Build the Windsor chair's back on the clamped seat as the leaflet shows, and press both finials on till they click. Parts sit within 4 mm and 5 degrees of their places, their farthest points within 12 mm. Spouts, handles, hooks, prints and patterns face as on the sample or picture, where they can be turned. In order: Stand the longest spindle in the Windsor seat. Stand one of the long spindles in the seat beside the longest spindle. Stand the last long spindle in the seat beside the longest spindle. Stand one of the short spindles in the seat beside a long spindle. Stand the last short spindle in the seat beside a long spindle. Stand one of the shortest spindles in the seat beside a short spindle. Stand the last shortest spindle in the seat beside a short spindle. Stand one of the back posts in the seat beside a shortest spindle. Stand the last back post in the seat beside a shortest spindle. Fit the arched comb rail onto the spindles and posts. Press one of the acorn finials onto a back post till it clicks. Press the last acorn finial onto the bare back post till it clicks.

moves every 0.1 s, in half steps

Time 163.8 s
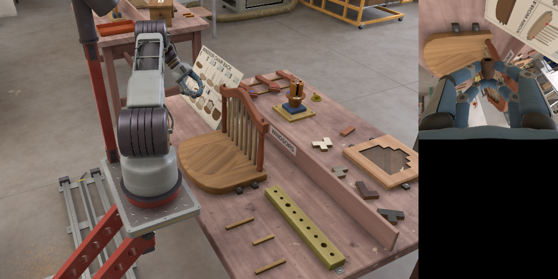C535 R489696621561573468573465558017t519483646i518516645m482505645r482496645e456609557

R521406462455462458500
R525410469455462458500
R535416476453464456500
R552426479453464456500
R566438481455466458500
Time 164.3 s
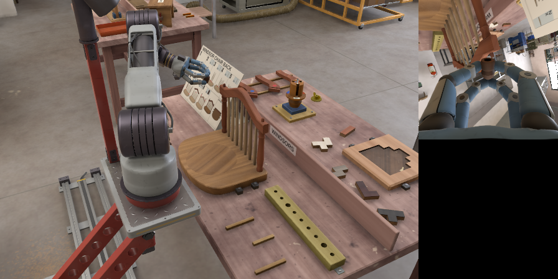C535 R500672613592528474533476591017t519483646i518516645m482505645r482496645e450600553

R581454484455466460500
R588474489453468465500
R576500491462474473500t499533481i501456471
R548524494479486484500i501456471
R520530497492494494500i501456471
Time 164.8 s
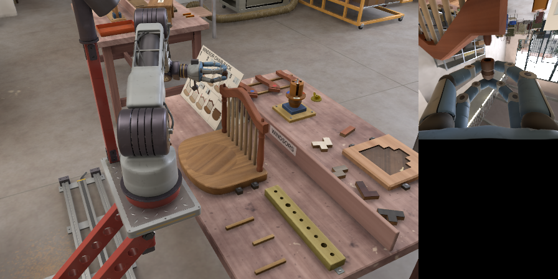C535 R517669611599500490510499599017t518483646i518516645m482505645r482496645e457599553

R506520500i501456471
Ri501456471
Ri501456471
Ri501456471
Ri501456471
Ri501456471
Ri501456471
Ri501456471
Ri501456471
Ri501456471
R500500500501500499500i501456471
R496508501501500493500i501456471
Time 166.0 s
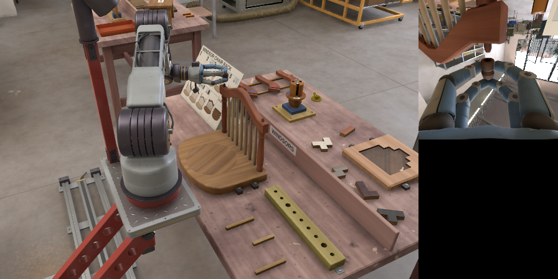C535 R518670612600500490510500600017t518483646i518516645m482505645r482496645e458601554

R493518501501500487500i501456471
R493522501501500490500i501456471
R497516500i501456471
R499512499501500499500i501456471
R500514500i501456471
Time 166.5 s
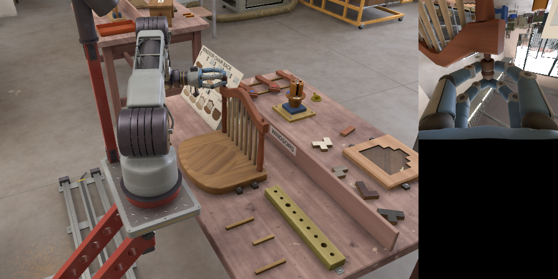C535 R516674612599494490510498600017t518483646i518516645m482505645r482496645e457607556

Ri501456471
Ri501456471
Ri501456471
Ri501456471
Ri501456471
R500504500i501456471
R500512500i501456471
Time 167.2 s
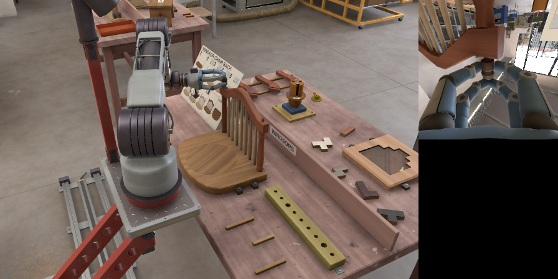C535 R516675612599494490510498600017t518483646i518516645m482505645r482496645e457608556

R500518500i501456471
R500520500i501456471
R500520500i501456471r500541466
R500526500i501456471
R501528499
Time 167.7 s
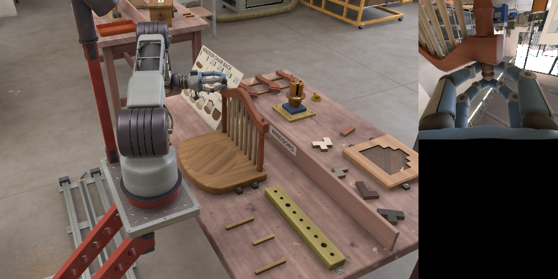C535 R516678612599493490510497599017t517483646i518516645m482505645r482496645e457611557

R501530499
R501530499
hold
hold
R500516497
R500504497
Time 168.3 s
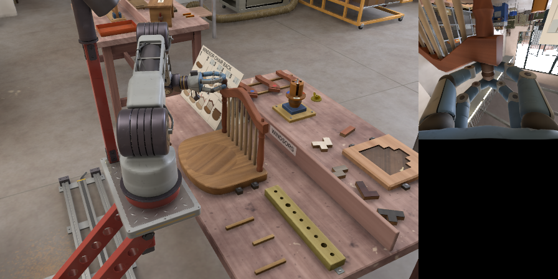C535 R517678612599493490510497599017t517483646i518516645m482505645r482496645e457611557

R500496497
R499492499
R500492500
hold
hold
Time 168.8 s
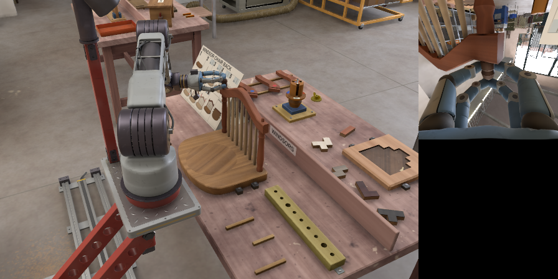C535 R517677612599494490510498600017t518483646i518516645m482505645r482496645e457609557

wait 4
R500498500t500518493i500475489m500476486r500524486
R500500500t499500500i500499500m500499500r500501500
Rt500499500i500500501m500501500r500499500
Ri500501500
Rt500500499m500500499r500500499
R497502500i500500499m500500499r500500499
R479502501t500496500i500504500m500504500r500496500
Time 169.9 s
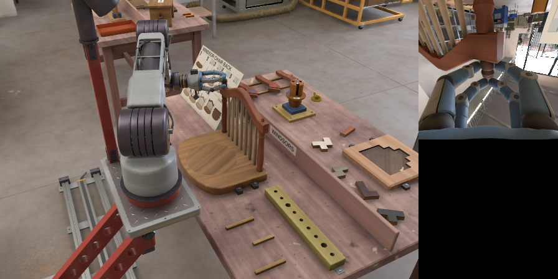C535 R516677612599494490510497600023t518480646i518519646m482507646r482493646e457609557

R460502503t500491500i500509500m500511500r500488500
R451502504i500510501m500515501r500485501
R456502504t500495501i500505501m500514501r500486501
R472502503t500500501
Rt500502500i500498500
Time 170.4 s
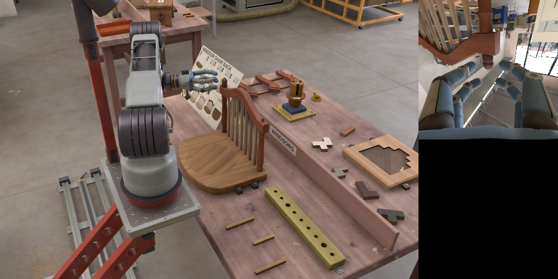C535 R507677613599494490509498600039t518472647i518527647m482523647r482477647e451610557

Rt501503500i500497500
Rt501503500
R500500500
R487502501499500501500t500501500
R466504503499500504500
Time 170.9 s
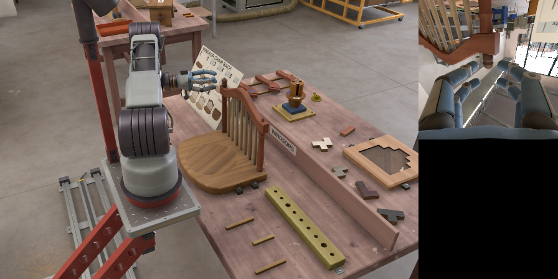C535 R505678613599495490510498600033t519475647i518525647m482524647r482476647e450611557

R446516503497500517500
R435532500497498537500
R435544494496498555500
R442550487497498565500
R446554483497498571500
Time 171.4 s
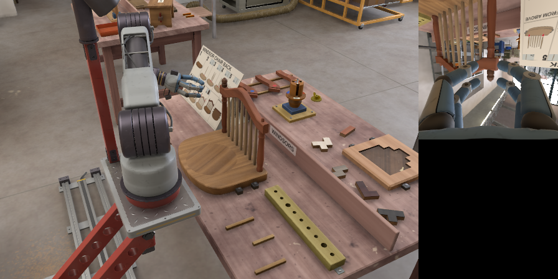C535 R490689611594533492507504600033t519475647i518524647m482524647r482476647e443602553

R442558482497498571500
R438562480497498571500
R438568480497496571500
R439570479497496571500
R442572479500496571500
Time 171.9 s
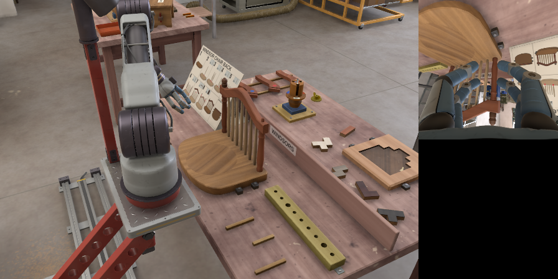C535 R475705607564577493500509600033t519475647i518524647m482524647r482476647e445588547

R445570476503498571500
R443564472506498568500
R443562469506496562500
R445564470507496555500
R459570476506498542500
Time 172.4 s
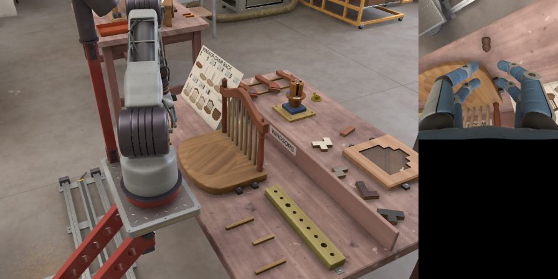C535 R458722601515599498493503600033t519475647i518524647m482524647r482476647e454584546

R476578484506500528500
R490578490503500514500
R496564496
R499540499
R500518500
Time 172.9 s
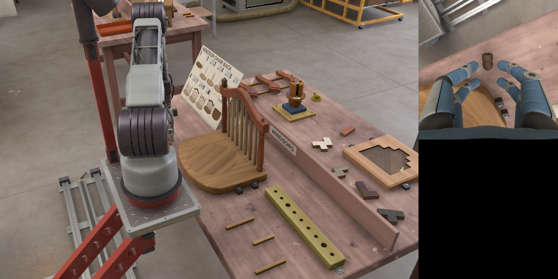C535 R455738598502600500493500600033t519475647i518524647m482524647r482476647e456593551

hold
hold
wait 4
R500514497
R500526497
R500534497
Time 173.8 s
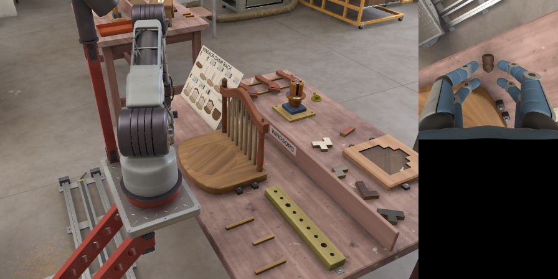C535 R455741598502600500493500600033t519475647i518524647m482524647r482476647e456596552

R500532500t500502500i500498500m500498500r500502500
R500528500501500501500t500505500i500494500m500495500r500505500
R500522500
Rt500505500i500494500m500495500r500505500
R500504500t500505500i500494500m500495500r500505500
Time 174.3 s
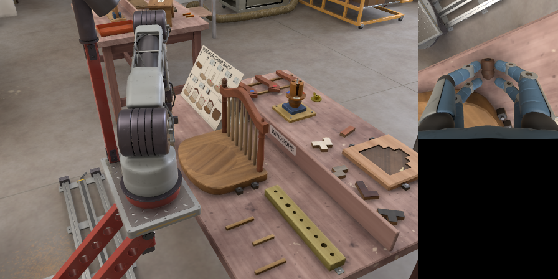C535 R455747598502600501493499600024t519480647i518520647m482520647r482480647e456601554

Rt499500500i500499500m500495500r500505500
Rm500495500r500505500
Rt500499500m500494500r500505500
Rm500494500r500505500
Rm500494500r500505500
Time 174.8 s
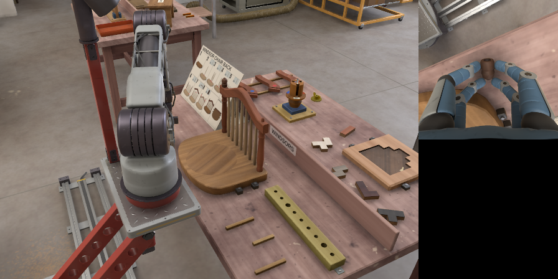C535 R455747598502600501493499600023t518479647i518519647m482512647r482487647e456601554

Rm500494500r500505500
Rm500494500r500505500
Rm500495500r500506500
Rt500509497i500489496m500491495r500509495
Rt500520492i500474488m500477486r500523486
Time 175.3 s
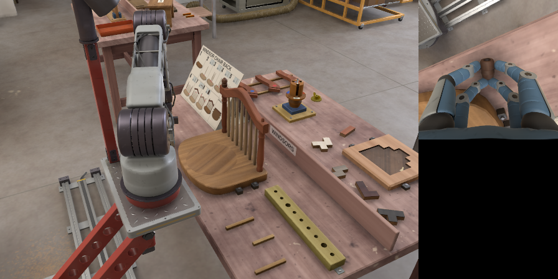C535 R455747598502600501493499600022t518480647i518518647m482506647r482493647e456601554

Rt500527487i500463480m500467476r500533477
Rm500468478r500531479
Rr500531479
hold
hold
R500478500
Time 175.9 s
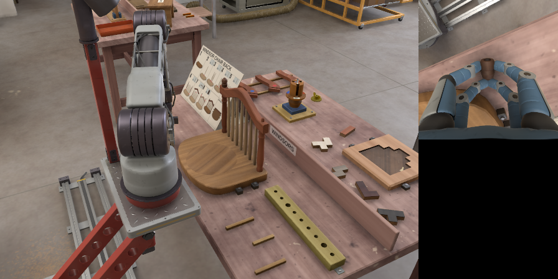C535 R455747598502600501493499600018t518482646i518516646m482504645r482495645e456601554

R503452500503498500500
R510422496511492500500
R521406487520486500500
R535396479531480500500
R545398472538476499500
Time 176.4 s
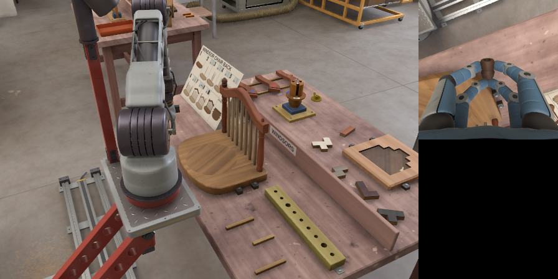C535 R459728596501599514484486598018t518482646i518516646m482504645r482495645e459582545

R554404466544474493500
R557408463545474489500
R559412463547474484500
R562414466547476482500
R565416469547478479500t500528485i500462477m500465474r500535475
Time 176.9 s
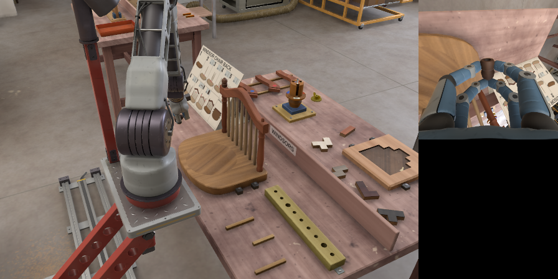C535 R471706589502588548463456582018t519482646i518516646m482504645r482495645e469561528

R565418474548480477500t500531483i500458473m500462470r500538471
R566420481548482474500t500534480i500455469m500459465r500541466
R568420486548482474500
R572422490549482473500
R575424493551484472500m500459466
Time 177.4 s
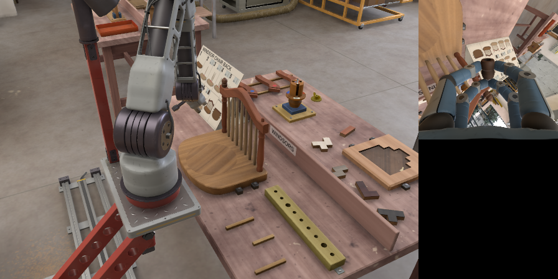C535 R488685584507560580440439551017t519483646i518516646m482504645r482495645e482554518

R578428493552486470500
R581430487554488469500
R582436474554490466500
R578438462551492460500
R576446446547496453500
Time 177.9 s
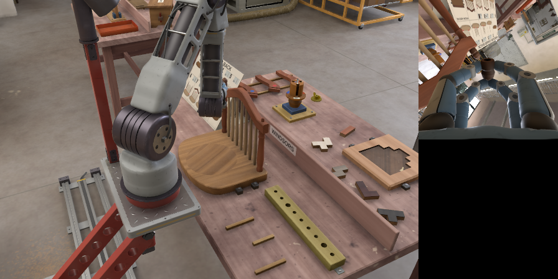C535 R508665580507517598419444516017t519483646i518516646m482504645r482495645e504561515

R575454433541500450500
R579470423531506452500
R582484421520508455500
R586500422507506462500
R586510422497504469500t500531483i500457472m500461469r500539470
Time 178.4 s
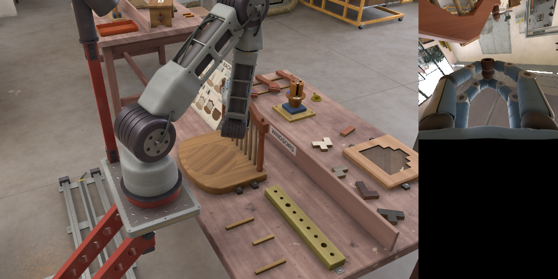C535 R528656563510487599403478507017t519483646i518516646m482504645r482495645e528570502

R585522421490502476500t500525488i500464480m500468478r500532479
R579532421486500480500t500524488i500465481m500469479r500531479
R573542426483500486500
R561548436483500489500
R540548460487500493500
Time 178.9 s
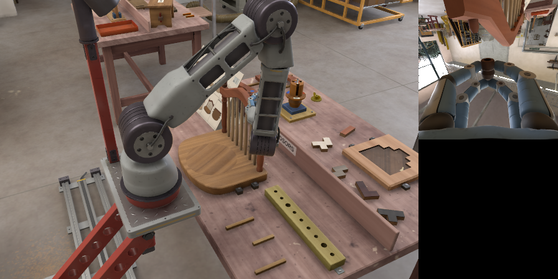C535 R549664542509497600400498509017t519483646i518516646m482504645r482495645e542572479

R518544484493500496500
R504528501
hold
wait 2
R500500500
hold
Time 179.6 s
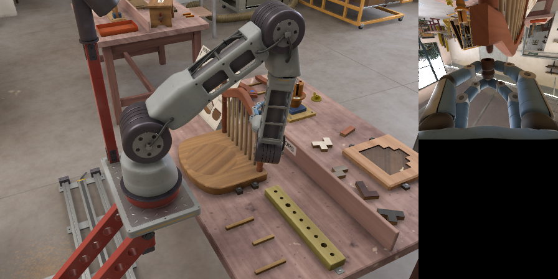C535 R552671540509500600400501509017t519483646i518516646m482504645r482495645e545577477

hold
R496506499497500500500
R492512497494500500500
R493514499494502500500
R497514500
R500514500
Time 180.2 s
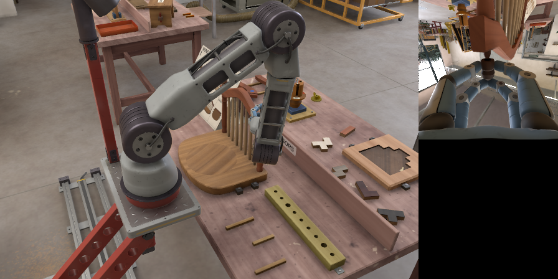C535 R550673540510503599401501510017t519483646i518516646m482504645r482495645e546577478

R501514499
R500508500
hold
R500500500
hold
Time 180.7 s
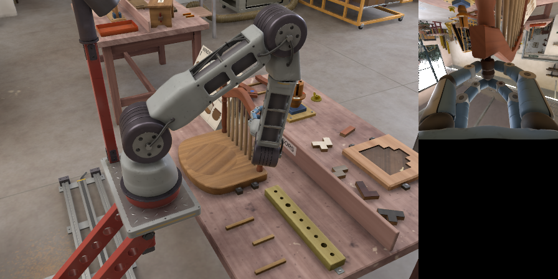C535 R551675540510503599401501510017t519483646i518516646m482504645r482495645e547579478

hold
R500508500
R501516501
R501520501
R500518500
R500522500t500526487i501463479m500467477r500533477
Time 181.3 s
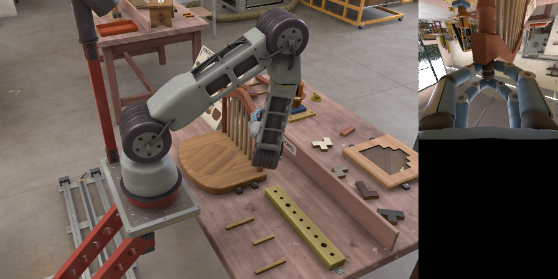C535 R551677540510502599401501510017t518483646i518516646m482504645r482495645e548582478

R500528500t500529484i500459474m500463472r500536473
R500528500t500532482i500456471m500460468r500540469
R500530500t500533480i500454468m500459465r500541466
R499530499
R499530499m500459466
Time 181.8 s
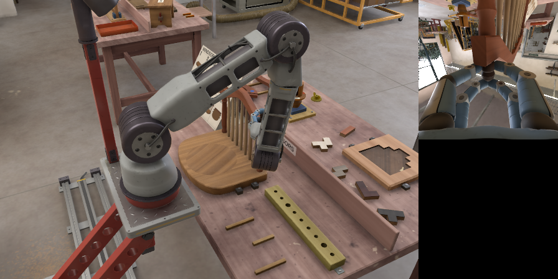C535 R551678540510500599401501510017t517483645i518516646m482504645r482495645e549584479

hold
hold
R500516500
R500504500
R499496499
R499492499
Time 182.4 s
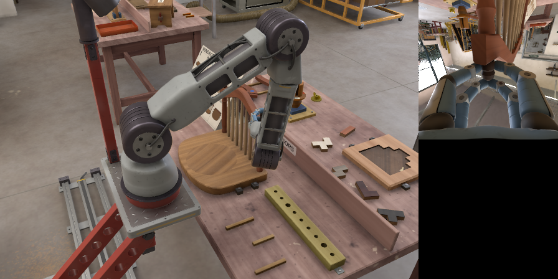C535 R551677540510502599401501510017t518483645i518516646m482504645r482495645e548582478

R499492499
Rt500530484i500457473m500462471r500538472
Rt500529484i500458473r500537472
Rt500530483r500538471
Rt500533481i500454469m500459466r500541467
hold
Ri500454468
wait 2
R500502500t500518492i500474488m500476486r500524486
R500504500t500501500i500499500m500499500r500501500
Rt500499500i500500501m500501500r500499500
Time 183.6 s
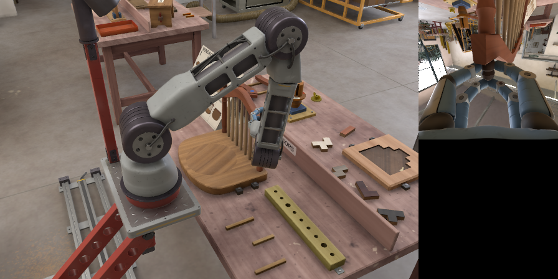C535 R551677540510503599401501510018t518483646i518517646m482504645r482495645e548581478

Ri500501500
Rt500500499m500500499r500500499
R500500497t500500499i500500499
R499500484t500496500i500504500m500504500r500496500
R497498469t500491501i500509500m500512501r500488501
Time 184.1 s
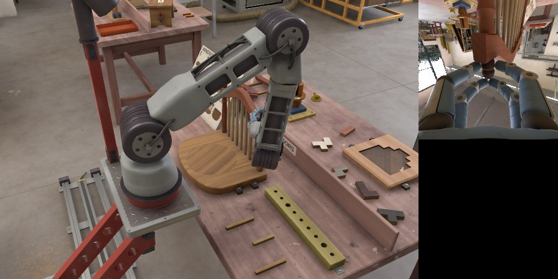C535 R550677538510503599401501510026t518479646i518520647m482508645r482491645e548581477

R496494456t500491501m500516501r500484501
R497488455t500495500i500504500m500514501
R497472460t501500500i500499500
R497454469t500502500m500504500r500496500
R497438475t500503500m500502500
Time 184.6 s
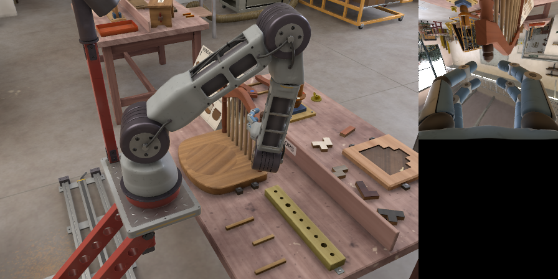C535 R550671529510503599401501510036t519473646i518525647m482523647r482477646e547575467

R499434479
R497444483t500502500
R499458487
R500478494
hold
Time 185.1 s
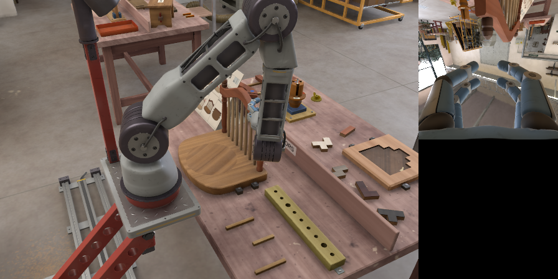C535 R549659525510503599401501510033t518476646i518525647m482524647r482476646e537563462

hold
hold
hold
hold
hold
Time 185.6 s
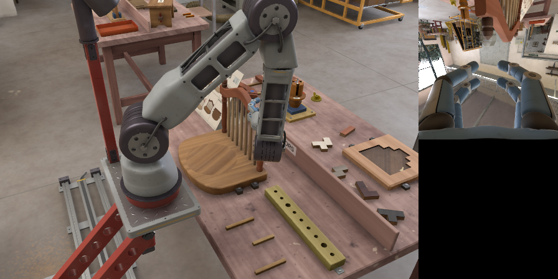C535 R549659525510503599401501510033t518476646i518525647m482524647r482476646e537563462

hold
hold
hold
hold
hold
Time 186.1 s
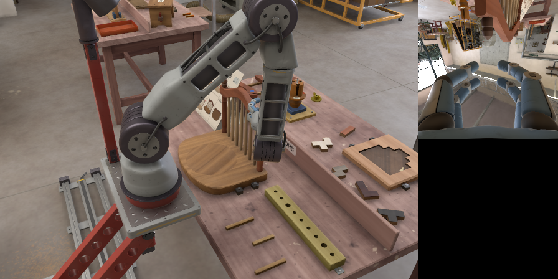C535 R549659525510503599401501510033t518476646i518525647m482524647r482476646e537563462

done
